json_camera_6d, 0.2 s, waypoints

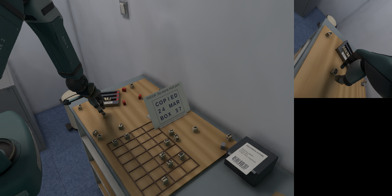R -204 52 970, 37 78 50, -10 -50 86, 15, tips 15 25 124, 16 68 125, 7 44 74. Base. Camera 655, -6 -81 -58
{"arm": {"position": [-0.204, 0.052, 0.970], "rotation": [-0.922, 0.374, 0.105, -0.104, -0.499, 0.860], "gripper": 0.015, "thumb": [0.015, 0.025, 0.124], "index": [0.016, 0.068, 0.125], "middle": [0.007, 0.044, 0.074]}, "base": [0.000, 0.000, 0.000]}

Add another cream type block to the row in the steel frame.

{"arm": {"position": [-0.204, 0.058, 0.975], "rotation": [-0.922, 0.373, 0.105, -0.104, -0.500, 0.860], "gripper": 0.015, "thumb": [0.015, 0.025, 0.124], "index": [0.016, 0.068, 0.125], "middle": [0.006, 0.044, 0.074]}, "base": [0.000, 0.000, 0.000]}
